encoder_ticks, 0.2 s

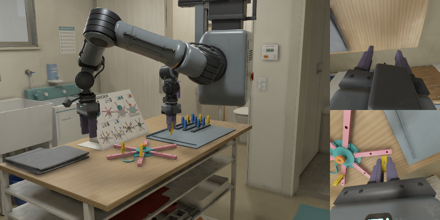R joints 96 62 -113 134 -75 -10 18, 324 -279 116, 0 0 -100, -63 -78 0, 14. L joints 118 37 -127 104 -66 18 31, 494 235 206, -1 0 -100, -85 53 0, 59. Torso joints 689. Base. Camera -199 1309 542, 32 -93 -20, -94 -33 -1
3145,2754,758,3568,1194,1932,2258,14,3395,2463,598,3227,1300,2249,2402,59,689,0,0,2048

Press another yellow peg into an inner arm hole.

3137,2633,754,3564,1214,1930,2269,0,3394,2464,598,3228,1301,2248,2402,59,690,0,0,2048
